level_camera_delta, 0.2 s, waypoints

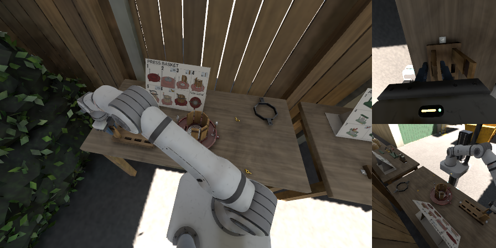R -408 669 406, -1 100 0, 18 0 98, 32. Base. Camera 784, 0 83 55, 100 0 0

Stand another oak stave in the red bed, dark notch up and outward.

R500504500500500500500
